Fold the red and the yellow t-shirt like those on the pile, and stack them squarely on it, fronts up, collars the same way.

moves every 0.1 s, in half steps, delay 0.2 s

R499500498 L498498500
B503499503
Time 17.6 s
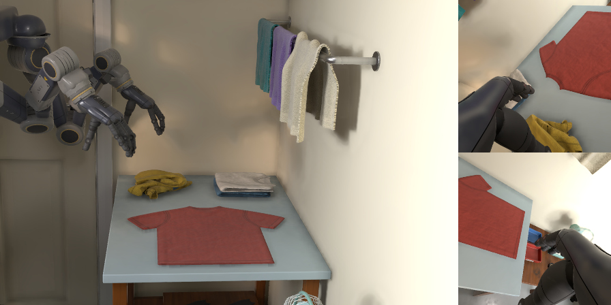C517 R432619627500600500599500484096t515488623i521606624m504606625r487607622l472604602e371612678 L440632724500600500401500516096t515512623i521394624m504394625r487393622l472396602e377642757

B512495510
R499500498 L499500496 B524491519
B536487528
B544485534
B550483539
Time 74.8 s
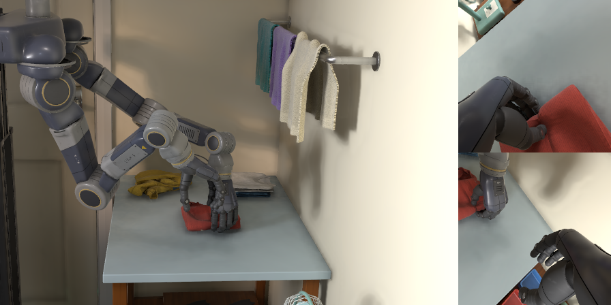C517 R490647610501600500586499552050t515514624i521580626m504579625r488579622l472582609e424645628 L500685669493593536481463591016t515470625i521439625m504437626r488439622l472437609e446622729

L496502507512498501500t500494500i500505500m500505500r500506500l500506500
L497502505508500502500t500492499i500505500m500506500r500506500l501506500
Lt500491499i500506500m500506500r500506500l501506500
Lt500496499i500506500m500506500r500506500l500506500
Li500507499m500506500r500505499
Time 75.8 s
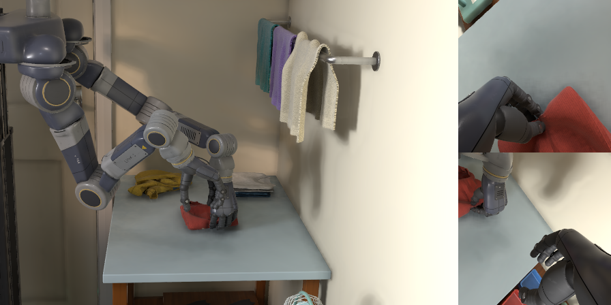C517 R490647610501600500585499552050t515514624i521580626m504579625r488579622l472582609e424645628 L500686670490588546481453586000t515463625i521448626m504449626r487452622l472451610e449619725

hold
Lm500510495
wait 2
L498486501498500500500t504463482
L497470503496500499500
L497452512494500499500
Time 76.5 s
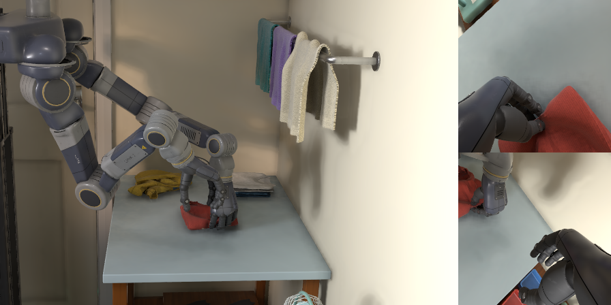C517 R490647610501600500585499552050t515514624i521580626m504579625r488579622l472582609e424645628 L499686670490588546481453586000t515463625i523448626m504449626r487452622l472451610e449619725

L496440517492500498500
L492438523492500498500e497486536
L492438525494500499500e497484536
L493440529492500498500e491490537
L492444533488500499500e486494540
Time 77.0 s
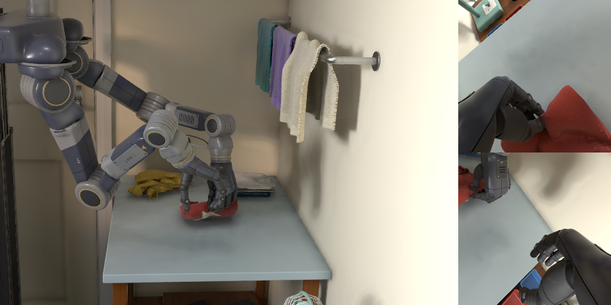C517 R490647610501600500585499552050t515514624i521580626m504579625r488579622l472582609e424645628 L498670675492591540480459589000t515462625i523447626m504448626r487453622l472451610e448617734

L490446539488500499500
L489448543490500498500
L489450545488500497500
L489452545488500499500
L486454546488498499500
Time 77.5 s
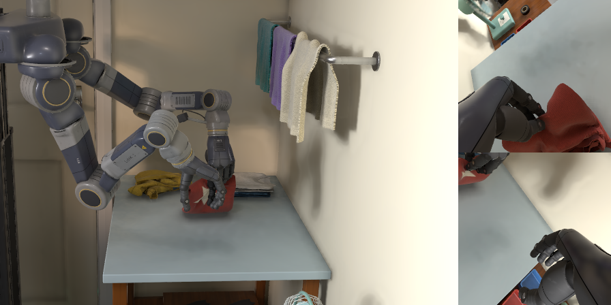C517 R490647610500600500585499552050t515514624i521580626m504579625r488579622l472582609e424645628 L496655686495596529480470593000t515462625i523447626m504448626r487453622l472451610e442616746

L485456550488496497500
L487460552486494497500
L487464552486494497500
L487462550486492497500e465502532
L488462547486490497500e468500529
